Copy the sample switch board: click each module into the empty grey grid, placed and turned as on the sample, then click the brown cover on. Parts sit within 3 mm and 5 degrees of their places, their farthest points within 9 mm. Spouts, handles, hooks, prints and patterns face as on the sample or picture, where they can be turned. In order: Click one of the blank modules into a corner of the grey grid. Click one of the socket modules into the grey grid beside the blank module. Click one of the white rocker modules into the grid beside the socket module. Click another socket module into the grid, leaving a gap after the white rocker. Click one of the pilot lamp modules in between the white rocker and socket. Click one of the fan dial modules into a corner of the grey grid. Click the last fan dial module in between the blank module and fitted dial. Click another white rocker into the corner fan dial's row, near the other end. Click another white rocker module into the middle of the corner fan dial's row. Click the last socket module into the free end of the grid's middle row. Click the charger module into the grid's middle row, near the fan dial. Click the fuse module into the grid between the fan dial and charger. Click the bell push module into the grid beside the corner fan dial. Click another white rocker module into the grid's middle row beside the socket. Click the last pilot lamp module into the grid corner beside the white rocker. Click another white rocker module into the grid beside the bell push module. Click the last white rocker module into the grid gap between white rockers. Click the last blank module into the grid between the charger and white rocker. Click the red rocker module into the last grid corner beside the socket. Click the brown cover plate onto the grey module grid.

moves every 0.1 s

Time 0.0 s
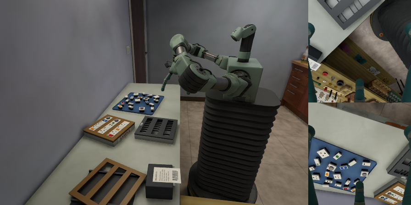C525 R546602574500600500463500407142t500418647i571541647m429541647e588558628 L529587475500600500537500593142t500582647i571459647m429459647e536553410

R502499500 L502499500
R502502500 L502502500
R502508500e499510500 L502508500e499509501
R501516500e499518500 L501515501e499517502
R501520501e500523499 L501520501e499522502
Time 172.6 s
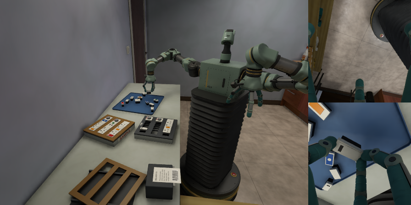C525 R488643608500600501600500510029t500452647i506507644m494507645e540570657 L604594430500600500431500572142t500582647i571459647m429459647e667560410

R485498429499506501500
R487499428500506501500
R490499427499506501500
R492499426499506500500
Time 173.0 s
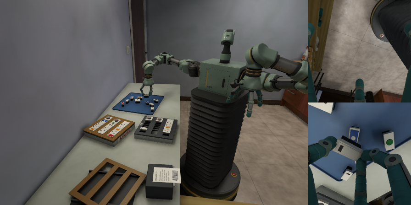C525 R484643585499600501600501503029t500452647i506507644m494507645e521577648 L604594430500600500431500572142t500582647i571459647m429459647e667560410

R494499426499506500500
R496500426500506500500
R498500426500506501500
R500500426500506501500
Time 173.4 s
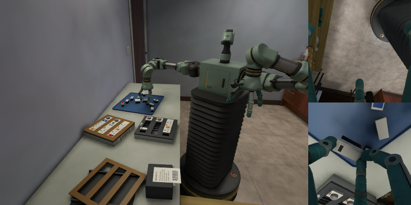C525 R482643562499600501600501496029t500452647i506507644m494507645e504587631 L604594430500600500431500572142t500582647i571459647m429459647e667560410

R502500426499505501500e457523434
R503500426499505501500
R504500426499506501500
R505500426500506501500
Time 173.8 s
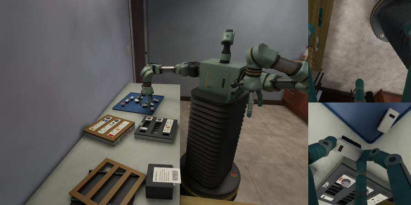C525 R483644538498600500599502490029t500452647i506507644m494507645e491594610 L604594430500600500431500572142t500582647i571459647m429459647e667560410

R505500426500506500500
R505500427500506500500
R505500427499506501500
R505500427499506501500
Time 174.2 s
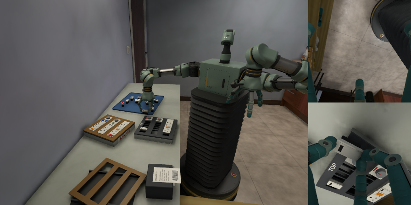C525 R485644514498600501599502483029t500452647i506507644m494507645e485597586 L604594430500600500431500572142t500582647i571459647m429459647e667560410

R505500427499505501500
R504500430500505501500
R504500440500504501500
R503500454500504501500
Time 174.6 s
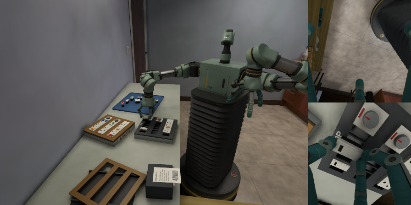C525 R486645493498600501598503478029t500452647i506507644m494507645e485598564 L604594430500600500431500572142t500582647i571459647m429459647e667560410

R503499472
hold
hold
R500499501499500500500
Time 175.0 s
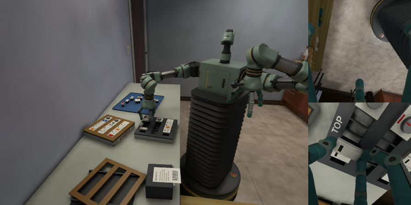C525 R487645487497600501597503476029t500452647i506507644m494507645e486598556 L604594430500600500431500572142t500582647i571459647m429459647e667560410

hold
hold
R500505501501500499500
R499511501
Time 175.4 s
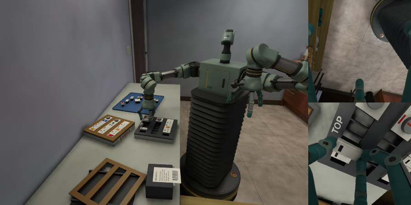C525 R487645487498600501597502476029t500452647i506507644m494507645e486598557 L604594430500600500431500572142t500582647i571459647m429459647e667560410

R500515501
R500515501501500500500
R500514501
R500513501
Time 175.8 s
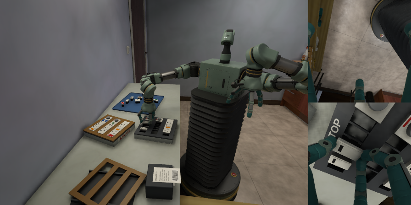C525 R487651487498600502597502476029t500452647i506507644m494507645e486601556 L604594430500600500431500572142t500582647i571459647m429459647e667560410

R501513501
R501511501
R501510501
R501507501
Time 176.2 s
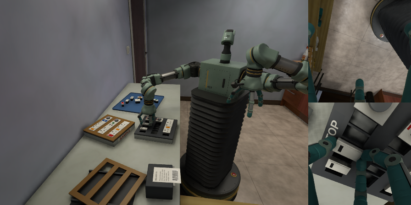C525 R487654487498600502597503476029t500452647i506507644m494507645e487603556 L605594430500600500431500572142t500582647i571459647m429459647e667560410

R500501501e500498498
R500498501e499494499
Re499494499
hold
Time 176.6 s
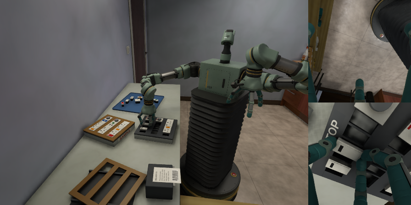C525 R487653487498600502597503476029t500452647i506507644m494507645e487601556 L604594430500600500431500572142t500582647i571459647m429459647e667560410

hold
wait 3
R500498502
hold
hold
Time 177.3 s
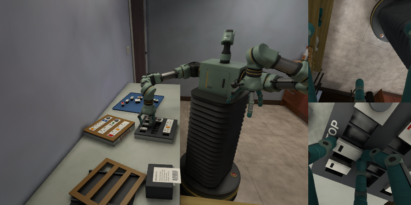C525 R487653487498600502597502476029t500452647i506507644m494507645e486601556 L604594430500600500431500572142t500582647i571459647m429459647e667560410

Rt500483499i506503499m494504499
Rt500478498
Rt500478497i506503499m494504499
Rt500491499i507504501m494503501
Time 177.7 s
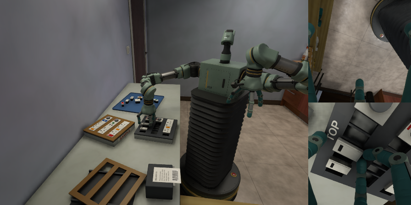C525 R487653487498600502597502476049t500433646i510510643m489510644e486601556 L604594430500600500431500572142t500582647i571459647m429459647e667560410

Rt500505501i502500502m499499502
Rt500510501i500497502m501497502
Rt500509501i498496502m502496502
Rt500505500
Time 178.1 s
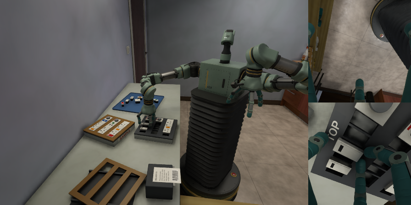C525 R486653488498600502597502476045t500439646i513509646m487509646e486601556 L604594430500600500431500572142t500582647i571459647m429459647e667560410

Ri499498501m501497500
Ri499497501m502496500
Ri498496500m503495499
Ri498495500m503494499
Ri497495499m503495498
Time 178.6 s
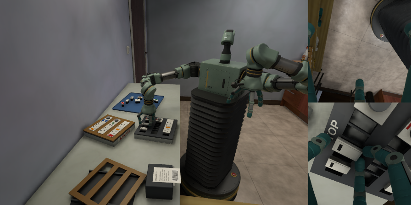C525 R487653487498600502597502476041t500442646i512507647m488507647e486601556 L605594430500600500431500572142t500582647i571459647m429459647e667560410

Ri497496498
R500497502i497498497m502497497
R500493502
R500489502
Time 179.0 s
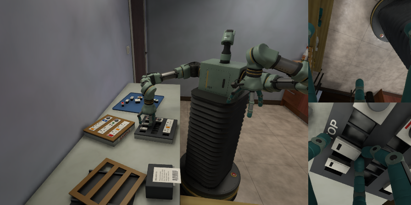C525 R487652487498600502597502476039t500442646i510506646m489505645e486601556 L604594430500600500431500572142t500582647i571459647m429459647e667560410

R499486502i501502500m499502501
R495487502499501499500i503503501m497504502
R490491504498501498500i504504502m497505503
R488495504i501501501m499501501
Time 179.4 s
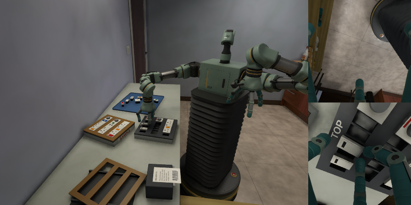C525 R485649488499600501597501475044t500442646i513508647m487509647e486599557 L604594430500600500431500572142t500582647i571459647m429459647e667560410

R491497504498501499500i500499500
R496498502m501498499
hold
Ri499499500
R501499501
hold
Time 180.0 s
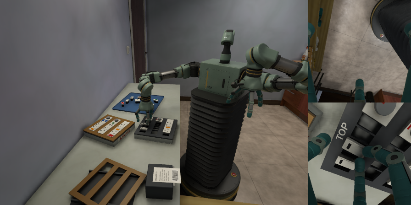C525 R483649488500600500597500475042t500442646i512507647m488507647e486598558 L604594430500600500431500572142t500582647i571459647m429459647e667560410

hold
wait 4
Rt500520500i495497500m505497500
Rt500518501
Rt500517501
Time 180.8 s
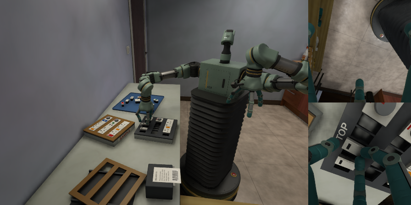C525 R483649488500600500597500475025t500458647i508505647m492505647e486599558 L604594430500600500431500572142t500582647i571459647m429459647e667560410

Rt500515500
Rt500515500
Rt500512499
hold
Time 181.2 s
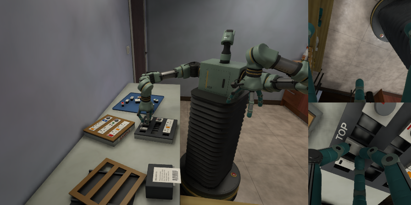C525 R483649488500600500597500475013t500474647i507504647m492505647e486599558 L604594430500600500431500572142t500582647i571459647m429459647e667560410

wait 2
R501503501
R502508500
R502512500
R502514501
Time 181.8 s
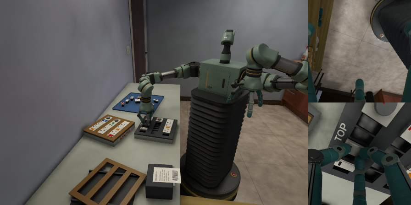C525 R484650488500600500597500475012t500475646i507503647m493504647e486600558 L604594430500600500431500572142t500582647i571459647m429459647e667560410

R502519502m501499500
R502525502t500501500i500502500
R501525502
Rt500502500i499505501m501501501
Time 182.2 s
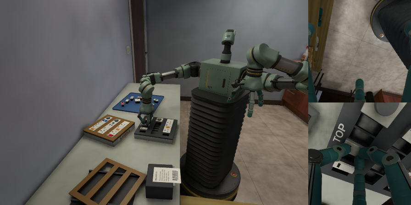C525 R484652488498600499597501474011t500475646i507503646m493503646e486601558 L605594430500600500431500572142t500582647i571459647m429459647e667560410

Rt500503501i499506503m500502502
Rt500504501i497506502
hold
Rt500499500i499501501m499500501
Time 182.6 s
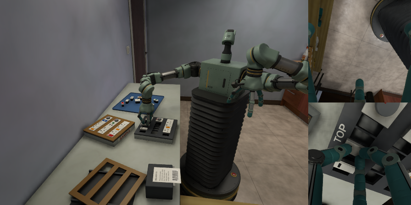C525 R484652488498600499597502474010t500477647i507504646m494505646e486601558 L605594430500600500431500572142t500582647i571459647m429459647e666560410

R502514502t500497500i499501501
R502502502t500497499i499502501m498499501
R500487508501499498500i499504502
R498472519501498498500i499506503m498502502
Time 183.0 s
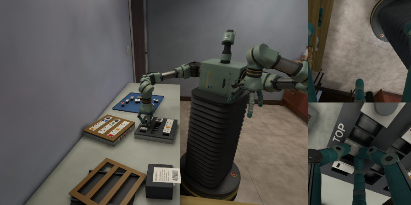C525 R484652488499600500597501475012t500474646i507503647m493503647e486600558 L604594430500600500430500572142t500582647i571459647m429459647e666560410

R496466535500496499500t500501501i499506502
R495470553499494500500i500500499m501501500
R493483565500493500500i500497498
R491492571500492500500i501496498m502500499
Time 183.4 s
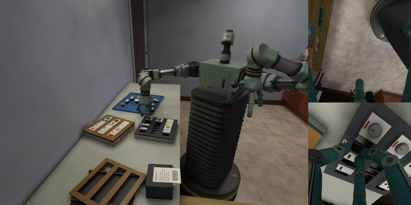C525 R482643502500600500598500480014t500475647i507507647m492505648e484594572 L605594430500600500431500572142t500582647i571459647m429459647e667560410

R489498573500492500500
R489500573500492500500
R489499573500492500500
R490498573501492500500 L501499501
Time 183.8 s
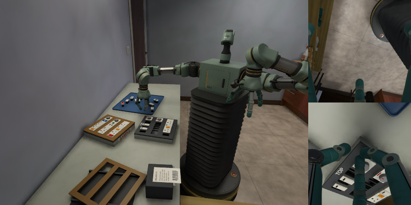C525 R478643525500600500599500489013t500475647i508504647m493505647e486593594 L604594430500600500431500572142t500582647i571459647m429459647e667560410

R490498573501492500500
R490499574501492500500
R490499573500492500500
R490499573500492500500
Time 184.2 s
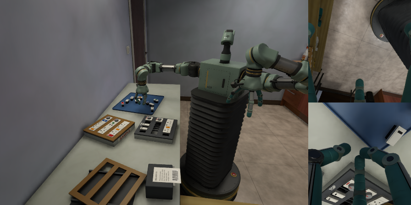C525 R474643548500600500600500497013t500475647i508504647m493505647e493590615 L604594430500600500431500572142t500582647i571459647m429459647e667560410

R490499573500492500500
R490499573500492500500
R490499573501492500500
R491498573501492500500
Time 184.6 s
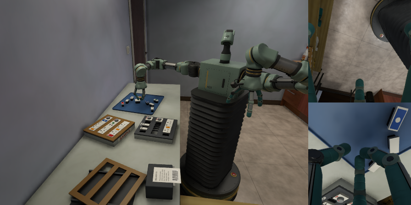C525 R469643571500600500600500506013t500475647i508504647m493505647e504586632 L604594430500600500431500572142t500582647i571459647m429459647e667560410

R491502572501492500500
R491508570500492500500
R492515559500494500500
R495521542500496500500
